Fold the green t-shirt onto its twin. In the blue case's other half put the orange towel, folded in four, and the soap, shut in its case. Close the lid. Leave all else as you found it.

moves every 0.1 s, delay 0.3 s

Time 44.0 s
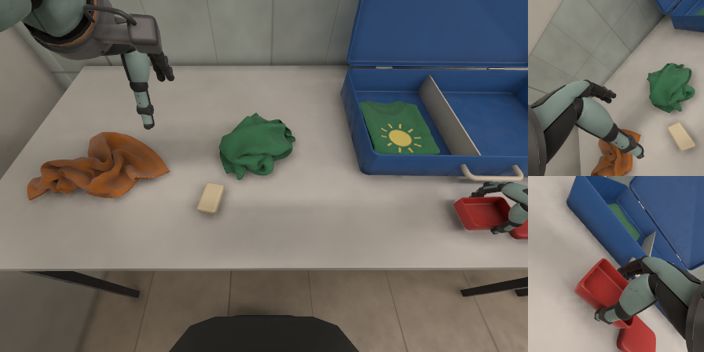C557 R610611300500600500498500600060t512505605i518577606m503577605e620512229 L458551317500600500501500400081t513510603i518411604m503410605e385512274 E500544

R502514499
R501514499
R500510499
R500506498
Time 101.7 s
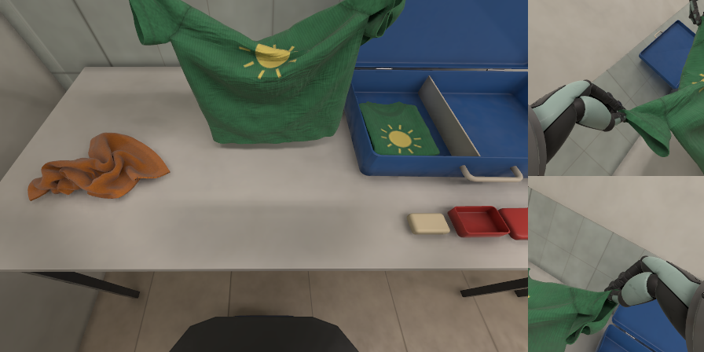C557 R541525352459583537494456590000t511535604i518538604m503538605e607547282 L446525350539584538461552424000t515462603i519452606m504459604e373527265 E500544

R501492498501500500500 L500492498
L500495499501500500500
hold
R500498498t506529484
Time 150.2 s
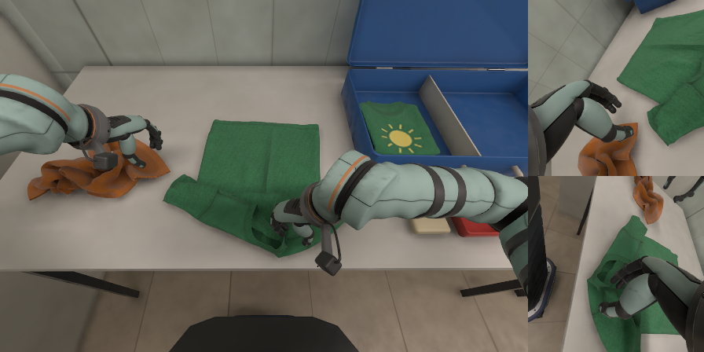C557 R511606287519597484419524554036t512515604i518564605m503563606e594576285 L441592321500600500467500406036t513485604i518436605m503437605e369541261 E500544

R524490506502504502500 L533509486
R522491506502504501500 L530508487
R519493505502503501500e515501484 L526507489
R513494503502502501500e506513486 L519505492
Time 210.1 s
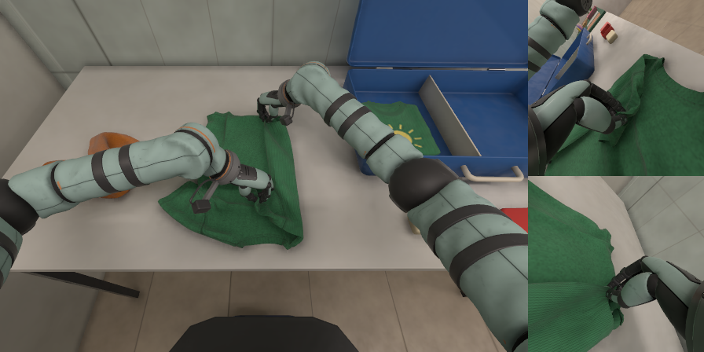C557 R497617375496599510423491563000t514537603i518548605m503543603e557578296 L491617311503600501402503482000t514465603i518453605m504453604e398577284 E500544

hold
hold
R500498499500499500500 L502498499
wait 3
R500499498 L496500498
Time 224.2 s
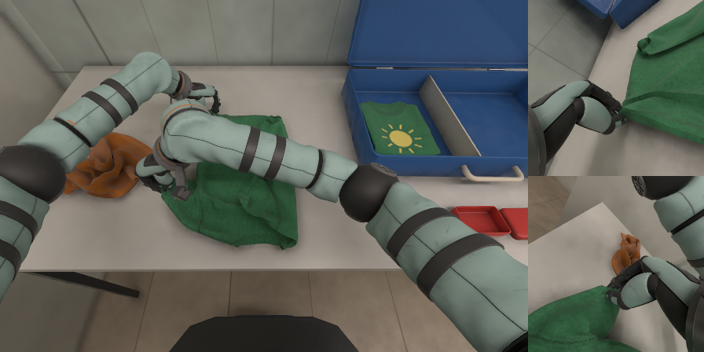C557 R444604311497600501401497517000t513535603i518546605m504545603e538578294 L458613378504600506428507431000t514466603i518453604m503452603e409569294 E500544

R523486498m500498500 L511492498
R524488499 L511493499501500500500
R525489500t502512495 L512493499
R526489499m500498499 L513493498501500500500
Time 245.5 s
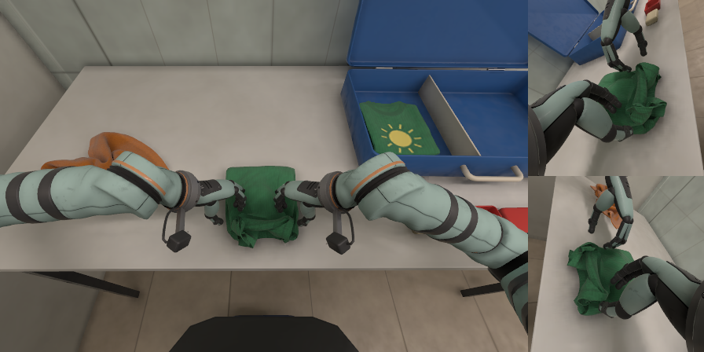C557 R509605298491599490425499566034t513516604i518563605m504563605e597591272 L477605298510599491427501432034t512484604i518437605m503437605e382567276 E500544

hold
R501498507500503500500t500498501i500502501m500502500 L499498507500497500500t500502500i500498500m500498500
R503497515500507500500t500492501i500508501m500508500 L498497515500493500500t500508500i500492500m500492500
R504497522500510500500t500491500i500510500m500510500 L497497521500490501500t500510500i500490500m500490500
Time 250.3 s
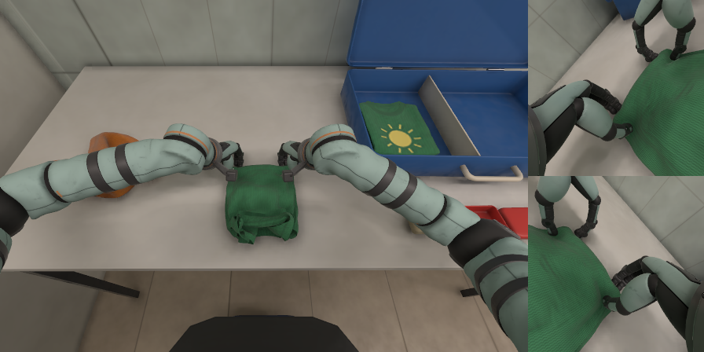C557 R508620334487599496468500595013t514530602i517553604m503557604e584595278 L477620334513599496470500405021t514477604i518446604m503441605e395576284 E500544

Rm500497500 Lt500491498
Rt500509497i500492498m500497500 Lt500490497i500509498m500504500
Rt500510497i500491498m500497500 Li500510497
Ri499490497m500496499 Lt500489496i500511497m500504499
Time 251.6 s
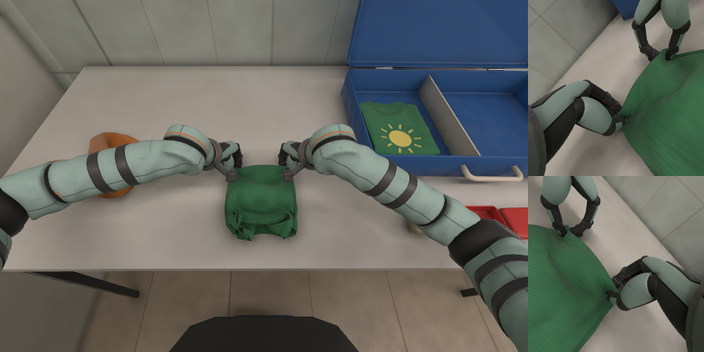C557 R508620334487599496468500595003t514534603i517549605m504549605e585595278 L477620334514599496470500405003t515467603i518452605m504451604e395576284 E500544

Lm500505498
Li498514495
R500496498 L501497497
R500491496 L500492495
R501487494 L500487493t500484494m500505498
R500484492 L500484492i500514494
R500481491 L500481492
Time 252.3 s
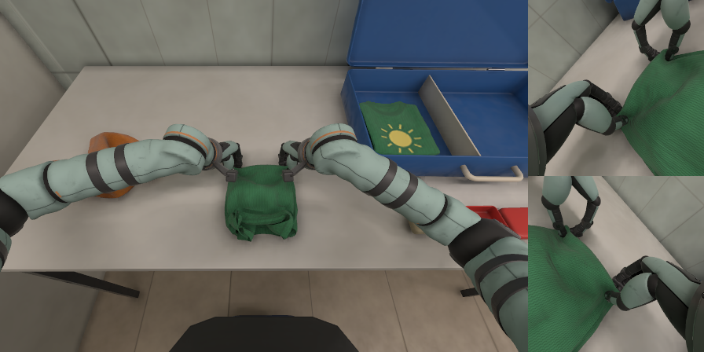C557 R508619333487599496468500595003t514534603i517549605m504549605e585594278 L477618333514599496470500405002t515467603i517453606m504452604e394575283 E500544

R500479491 L500480491i499515494
R500480491 L501480490t500483493
R500481491 L500480491m500505498
R500480490 L500480490
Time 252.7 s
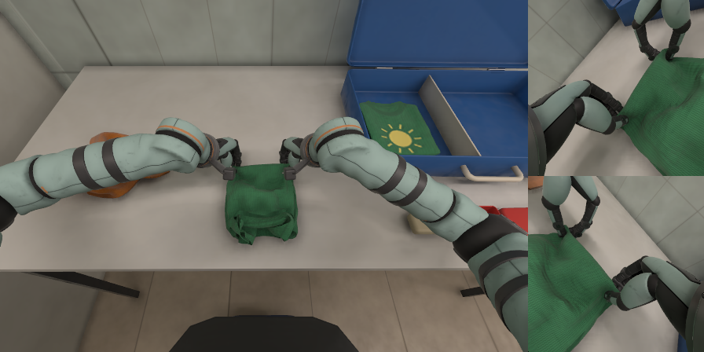C557 R508611330487599496468500595003t514534603i517549605m504549605e586592280 L477611329514599496470500405002t515467603i518453606m503452604e393571284 E500544

R500480489500499500500 L501480489500501500500
R500480488e501494505 L500480488
R500480486500498500500 L500480486500502500500
R500479486 L500479486
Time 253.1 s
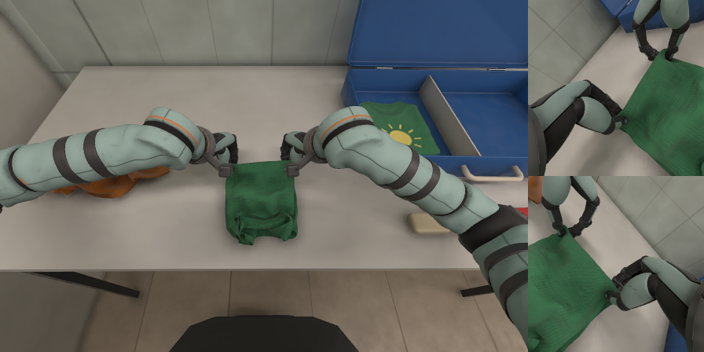C557 R508602325487599496468499595003t514534603i517549605m504549605e587588282 L477602325514599496469501405002t513467603i514453606m503453604e392566285 E500544

R500478487501498500500 L500479486501502500500
R500478487501497500500 L501478487501503500500
R501478489501497500500 L500478489
R500477492 L500477492501502500500
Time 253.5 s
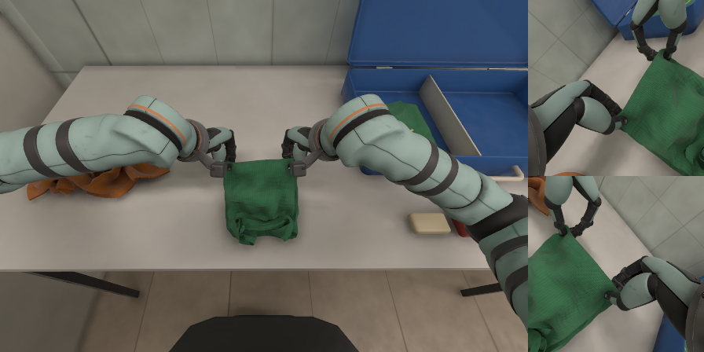C557 R508594320487599497465499594003t514534603i517549605m504549605e588583285 L477594319514599497467502406002t513467603i514453606m503453604e390560285 E500544

R500476494501499501500 L501476494
R500474498502498501500e499486507 L500475498502501500500
R500472501503498501500e498486507 L500472501503502499500
R500469503504499501500e498483507 L500468503504502498500
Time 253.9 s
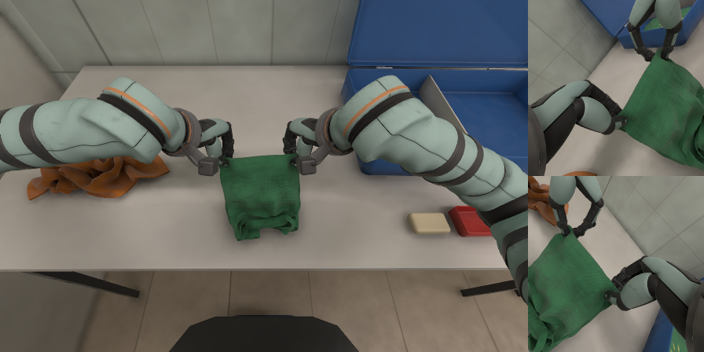C557 R508584316486599498462497593002t515534603i517549605m504549605e589575288 L477584316514599498464503407002t513467603i514453606m503453604e389553286 E500544

R500466505505499502500e498482507 L500465505506501498500
R500464507507499502500e498484507 L500465507507501498500
R501464508508499502500e497485507 L500464508507501498500
R501464508507499503500e497487505 L500464509507500498500
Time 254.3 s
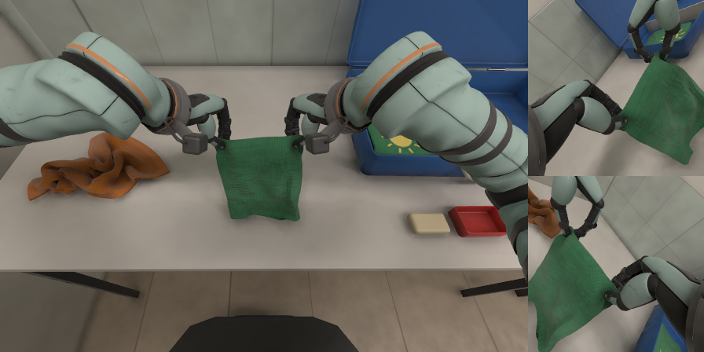C557 R508571319484599504460490591002t515534603i517549605m504549605e589568292 L477571318516599504462510408002t513467603i514452606m503453604e389546286 E500544

R500466508507500503500 L500467509508500497500
R500470508507500502500 L500470508508501497500
R500475506507499502500 L499475506506501498500m501505498
R501482505505499502500 L499482505504500499500
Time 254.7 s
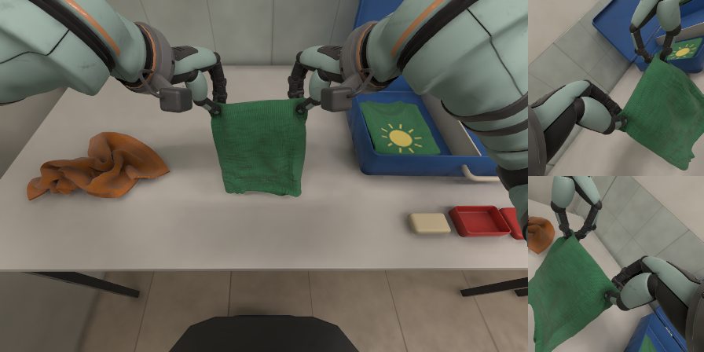C557 R508554324480597516460478589002t515534603i517549605m504549605e587560294 L477554323520597516462523410002t513467603i514452606m503453604e388540286 E500544

R501488503503500501500 L500488503503500499500
R500493501 L501493501i502516494
L500496499501500500500
L500498498
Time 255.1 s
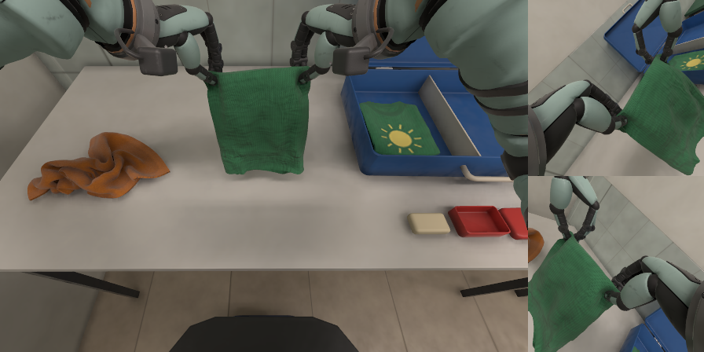C557 R508548326478595521460472587002t515534603i517549605m504549605e587557295 L477548326522595521462528412002t513467603i514452606m504453604e389538286 E500544

hold
Lt502482493
hold
Lm500505498
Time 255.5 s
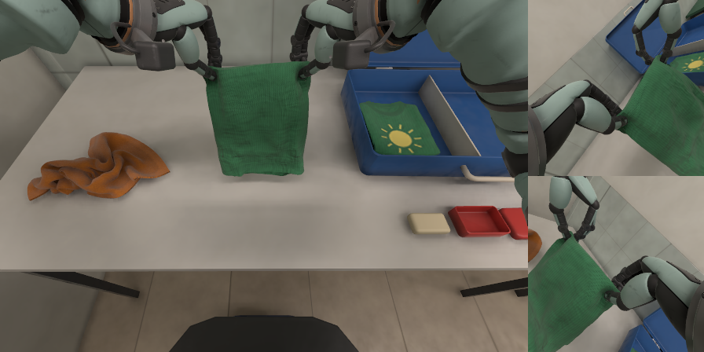C557 R508547326478595522460471587002t515534603i517549605m504549605e587557295 L477547326522595522462529412002t513467603i513453606m504453604e389537286 E500544

Li503516493
hold
Lt502482492
hold
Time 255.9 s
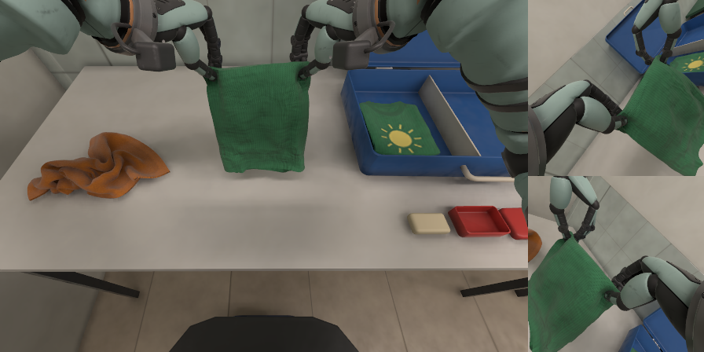C557 R508548326478595522460471587002t515534603i517549605m504549605e587557295 L477547326522595522462529412002t513467604i513453606m503453604e389537286 E500544

hold
hold
hold
hold
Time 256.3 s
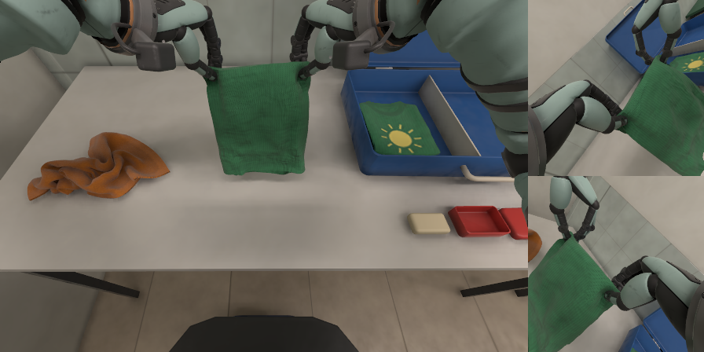C557 R508548326478595522460471587002t515534603i517549605m504549605e587557295 L477547326522595522462529412001t513467604i514452606m503453604e389537286 E500544

B500499500
B500493500
R501498498 B500484500
B500474500
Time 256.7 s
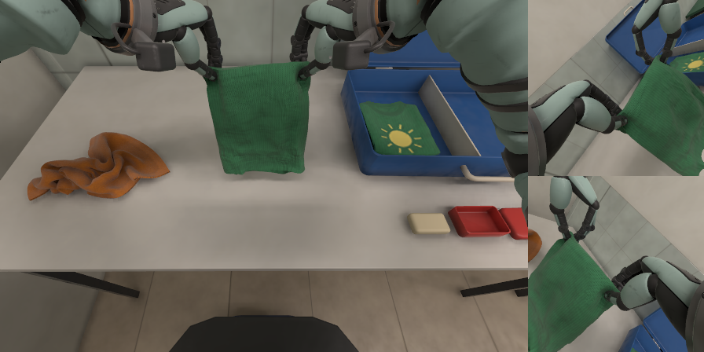C557 R508548326479595522460471587002t515534603i517549605m504549605e587557295 L477547326522595522462529412001t513467604i514452606m503453605e389537286 E500544

B500465500
B500457500
B500450500
B500443500
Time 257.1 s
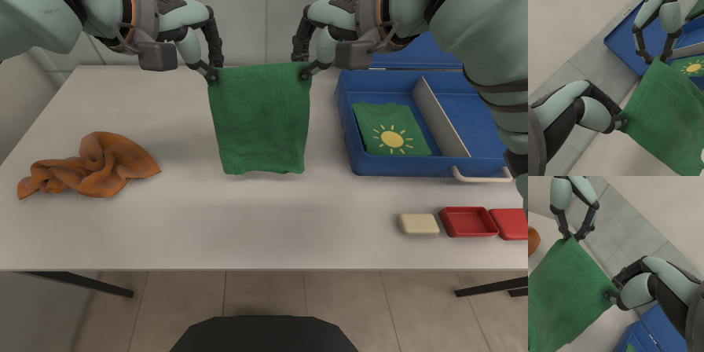C557 R509547326479595522460471587002t515534603i517549605m504549605e589557295 L478547326522595522462529412001t513467604i514452606m503453605e390537286 E500544

B500439500
B500436500
B500434500
B500433500
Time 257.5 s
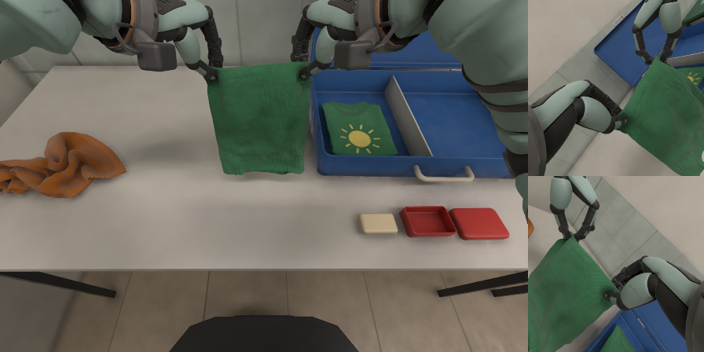C557 R508547326479595522460471587002t515534603i517549605m504549605e588557295 L477547326522595522462529412001t513467604i514452606m503453605e389537286 E500544

B500434499
B500438499
B500442500
B500447500
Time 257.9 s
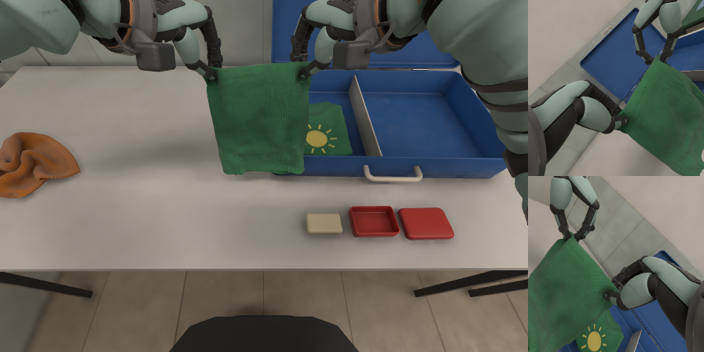C557 R508547326478595522460471587002t515534603i517549605m504549605e586556295 L477547326521595522462529412001t513467604i514452606m503453605e388537286 E500544

B500455500
B500463500
B500471500
B500480500
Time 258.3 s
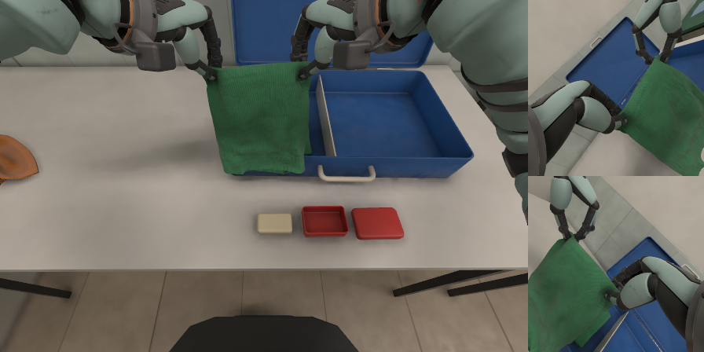C557 R508548326478595522460471587002t515534603i517549605m504549605e583556295 L477547326521595522462529412001t513467604i514452606m503453605e385537286 E500544

B500490500
hold
hold
hold
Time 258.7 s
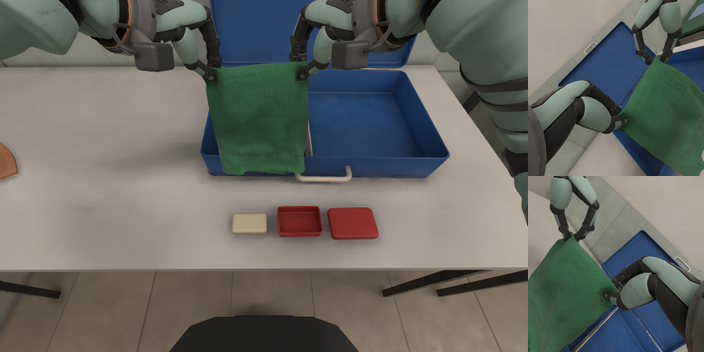C557 R508548326478595522460471587002t515534603i517549605m504549605e585556295 L476547326521595522462529412001t513467604i514452606m503453605e387538285 E500544

hold
hold
hold
hold
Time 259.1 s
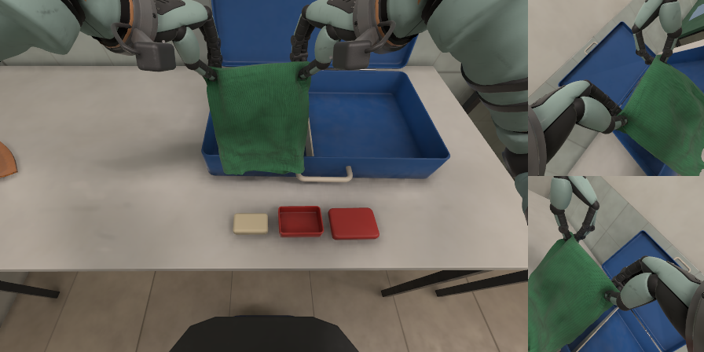C557 R508547326479595522460471587002t515534603i517549605m504549605e587557295 L477547326522595522462529412001t513467604i514452606m503453605e389537286 E500544

hold
hold
hold
hold
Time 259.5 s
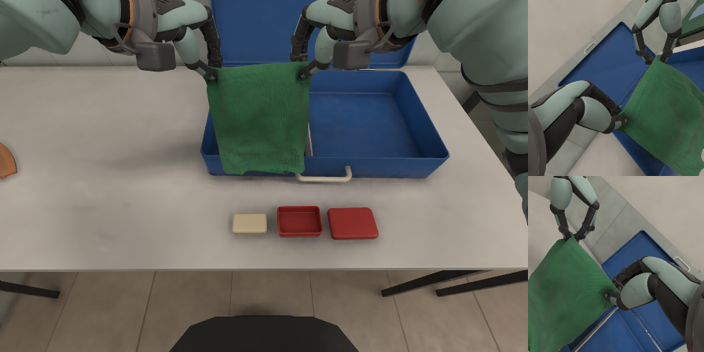C557 R508547326478595522460471587002t515534603i517549605m504549605e587557295 L477547326522595522462529412001t513467604i514452606m503453605e389537286 E500544

hold
R500498505501500500500 L500499505501500500500
R500499513502500500500 L499499513502500500500
R499499518503500501500 L499499518503500499500
R499499520503500501500 L500499520503499499500
R500499522504501501500 L499499522503499500500
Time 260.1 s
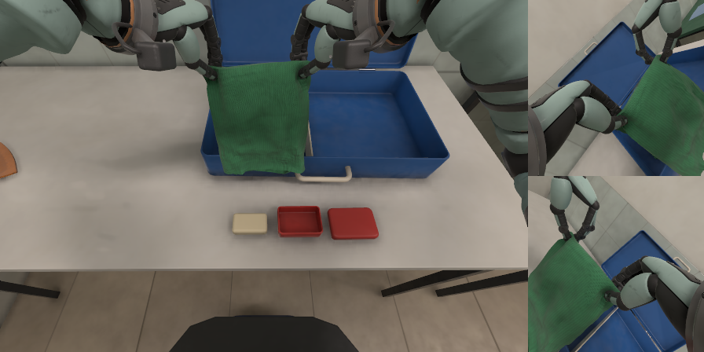C557 R508547328479595522460470587002t515534602i517549605m504549605e586558296 L477548328522595523462530413001t513467604i514452606m503453605e389539286 E500544

R500499523504501501500e489514502 L499499524504500500500
R499499525504500501500e487513502 L500499525505500499500
R499499527504500501500e488510502 L499499527504499499500
R499499528505501501500 L499499528504499500500
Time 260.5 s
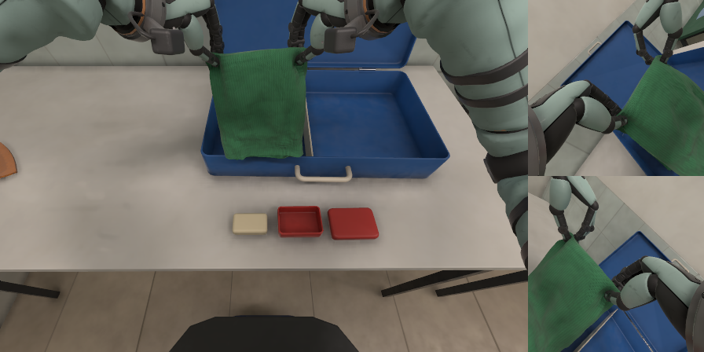C557 R508548338477594527461466586002t515534602i517550605m504549605e582563296 L476548338522594527462533414001t513467604i514452606m503453605e391542288 E500544

R499499528505501501500 L499499528505499500500
R500499528505500500500 L499499528505499499500
R500499527505500500500 L500500527504500499500
R500499526504501501500 L499500526504500500500
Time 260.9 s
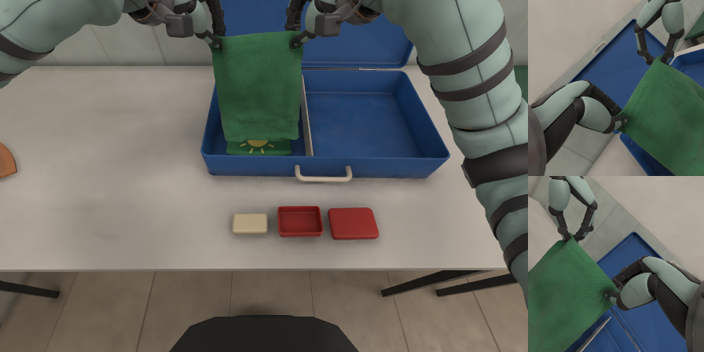C557 R507548351476592532462461584002t515535602i517550605m504549605e578566297 L476548351522592532463539416001t513467604i514452606m503453605e395546290 E500544

R500499525504501501500 L499499525504499500500
R499499523504500501500 L500499523504499499500
R500500521503500501500 L500500521m500506497
R500501520503501500500 L500502520503500500500
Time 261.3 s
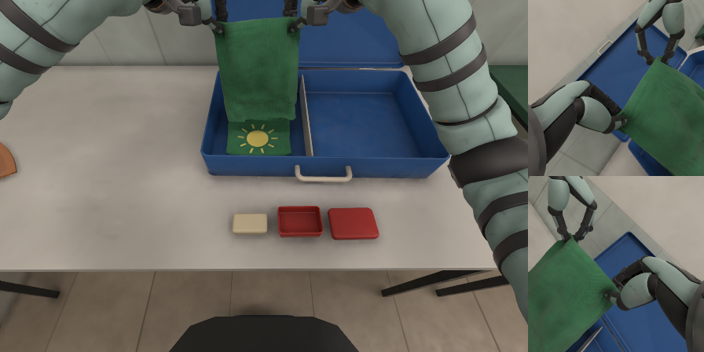C557 R507548364476590537462456582002t515535602i517550605m504549605e574566298 L475548364523590537464544418001t513467604i514452606m503453605e399549293 E500544

R500504520503501500500 L500504520503499500500
R500507520503500500500 L500508520503499500500
R500510520503500500500 L500511520503500500500
R500513520 L500513520503500500500
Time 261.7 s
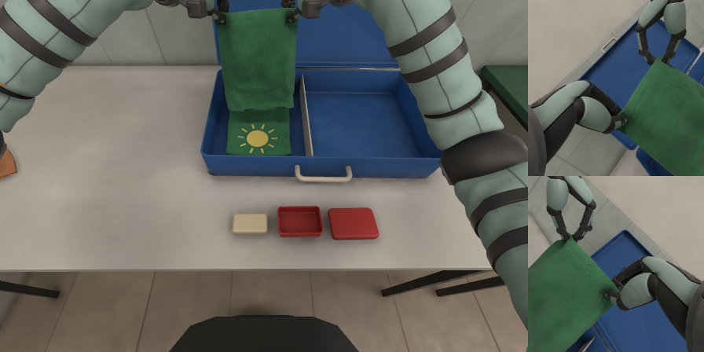C557 R507550374476588541463453580002t515535602i517550605m504549605e570565299 L475549374523588541464547419001t513467604i514452606m503453605e403551295 E500544

R500515520502501500500 L500514520
R500516519503501500500 L500515519502499500500
R500516517503500500500 L500516518503499501500
R501516516502500500500 L500516516
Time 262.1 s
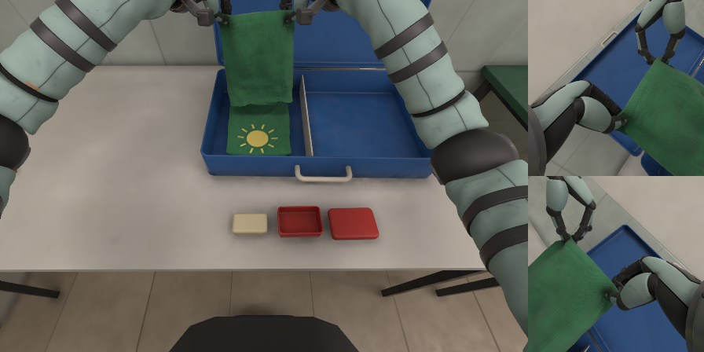C557 R506555384476587543463451579002t515535602i517550605m504549605e567566299 L475555384523587544464550421001t513467604i514452606m503453605e408554297 E500544

R500515515502501500500 L500515514502500500500
R500512512 L500513512
R500510509501500500500 L500511509502499500500
R500507505501500500500 L500507506
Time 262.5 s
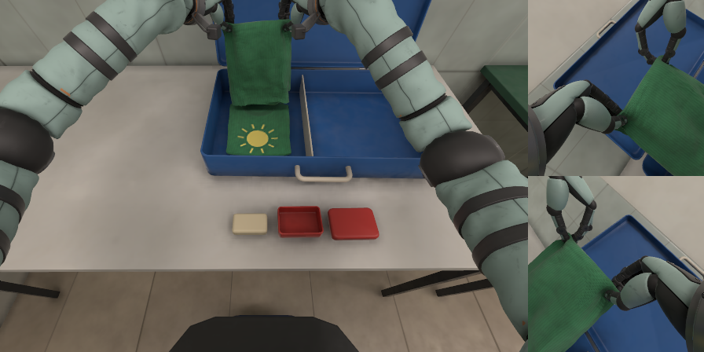C557 R506564394477585547463448577002t515535602i517550605m504549605e564567299 L475564393522586547464552422001t513467604i514452606m503453605e413557298 E500544

R501504502 L500504503
R501501500
R500499499
L500498498
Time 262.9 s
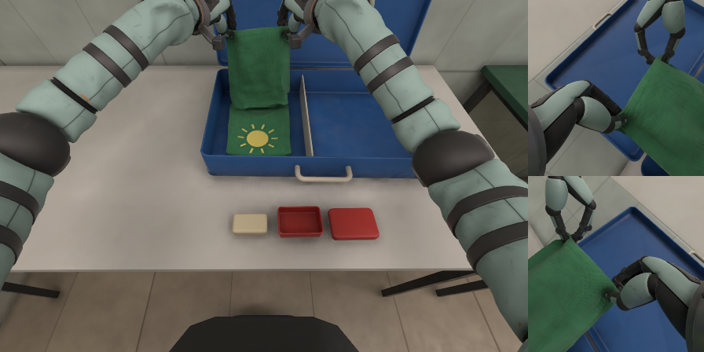C557 R506568397477585547463447577002t515535602i517550605m504549605e562567299 L475568397522585548465553423001t513467604i514452606m503453605e416559298 E500544

hold
hold
Li503517493
hold
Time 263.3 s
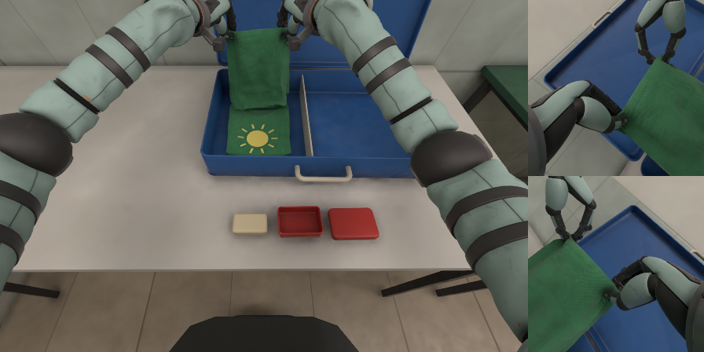C557 R506569398477585548463447577002t515535602i517550605m504549605e562567300 L475569397522585548465553423001t513467604i514452606m503453605e416559299 E500544

R501498497 L501498497
hold
hold
hold
hold
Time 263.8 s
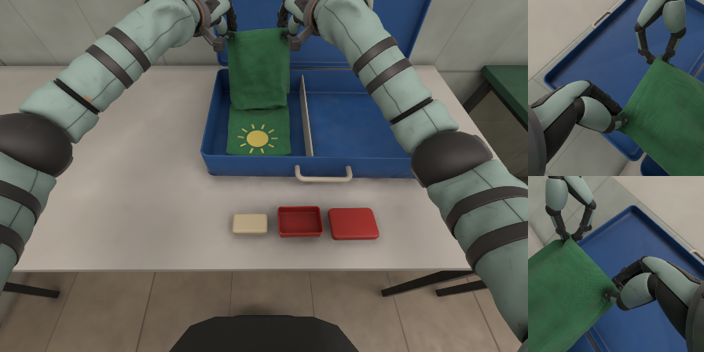C557 R506569397477585548463447577002t515535602i517550605m504549605e562568299 L475569397522585548465553423001t514467604i515452606m503453605e416559298 E500544

hold
R500498504501500500500 L500498503501500500500
R500498509502500501500 L500498509502500499500
R500498511502500501500 L500498512
R500498511502500501500 L500498512502500500500
R500498508 L500498508
R500498505 L499498504501500499500
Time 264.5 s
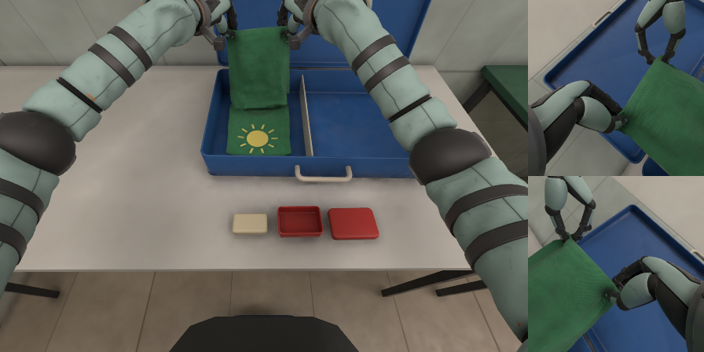C557 R506569401476584549464446576002t515535602i517550605m504549605e560565301 L475569400522584549466554423001t514467604i515452606m503453605e419558300 E500544

R501500500 L500500500500500500500
R500502495 L501503496
R500504493499500499500 L501504492499500501500
R501505491497500498500 L500505490497500501500
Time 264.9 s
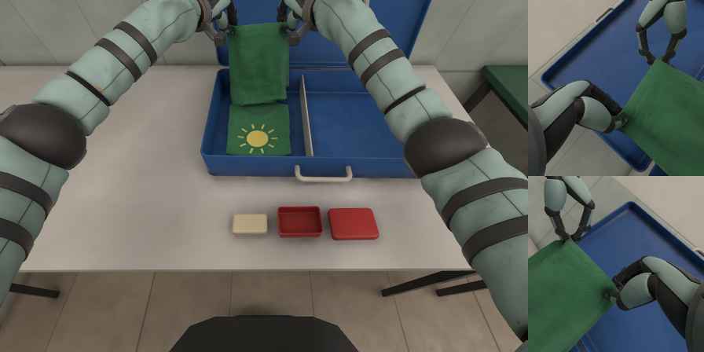C557 R506569405476583550464445575002t515535602i517550605m504549605e557563301 L475569404523583551466556424001t514467604i515452606m503453605e422557300 E500544

R500505489497500499500 L500505489497500501500
R500505488497500499500 L500506488497500501500
R500505486497500499500 L500506486497500501500
R500505484496500499500 L500505484496500501500
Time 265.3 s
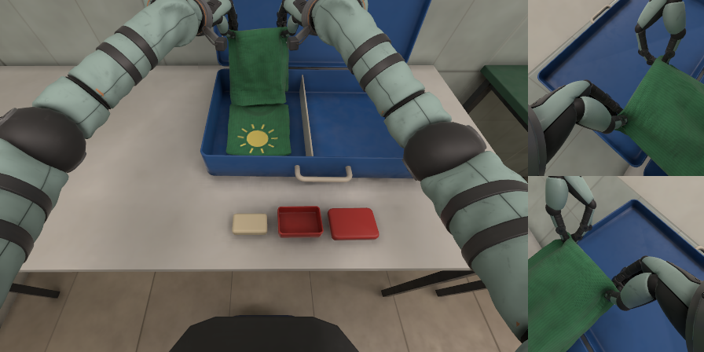C557 R506572402477585548463447577002t515535602i517550605m504549605e559566300 L475571402522585548465553423001t514467604i515452606m503453605e420559300 E500544

R500506483496500499500 L501505483496500501500
R500505483496500500500 L501504483496500501500
R501505483496500500500 L500505483496500500500
R501504483496500499500 L500505484496500500500
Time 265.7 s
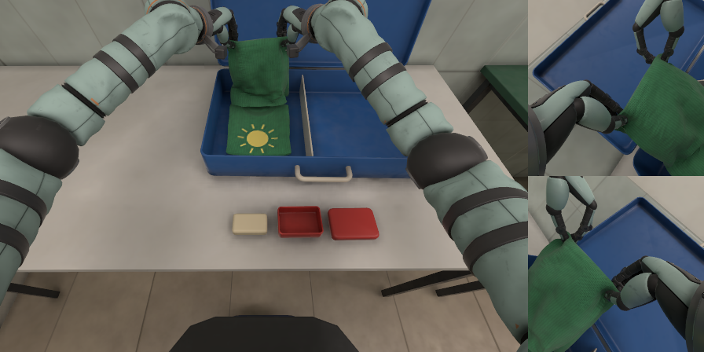C557 R506575396479588543463452579002t515535602i517550605m504549605e562570299 L475575396520588544464548420001t514467604i515452606m503453605e416561298 E500544

R500503485497500499500 L500503485497499501500
R500502488497500499500 L500502487497499501500
R500502491 L500501491
R500500493499500500500 L500500494
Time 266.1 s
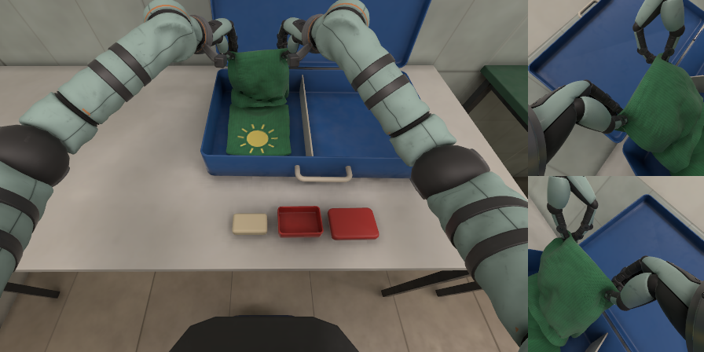C557 R506578389480590538462457582002t515535602i517550605m504549605e565574297 L475578388519590538464543417001t514467604i515452606m503453605e412563296 E500544

L501499496499501500500
hold
hold
hold
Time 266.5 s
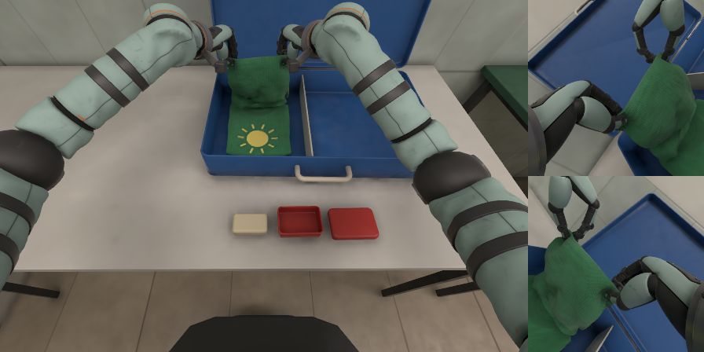C557 R506579386480591536462459583002t515535602i517550605m504549605e566575296 L475579386519591537464541416001t514467604i515452606m503453604e410564296 E500544

R500496495499500500500 L500496496
R500494492 L500494492499499501500
R500493490498501499500 L500493489498499501500
R501493488 L501493488498500501500
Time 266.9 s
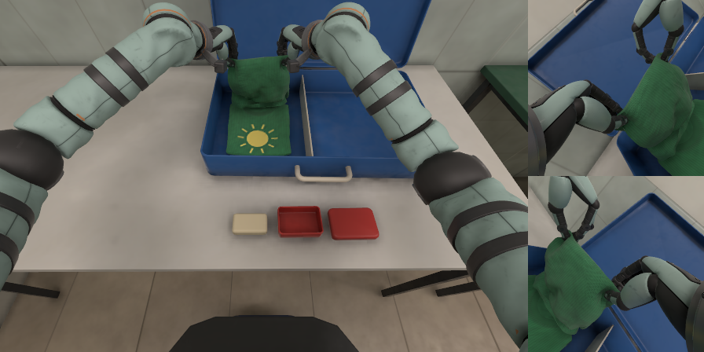C557 R506579386480591536462459583002t515535602i517550605m504549605e566575296 L475579386519591536464541416001t514467604i515452606m503453604e410564296 E500544

R501493487498500500500 L500494487497500500500e496494499
R500494486497500500500t500514494 L500494486497499500500
R500495486497501499500 L500495486497499501500
R500497486497501499500 L501497486497500501500
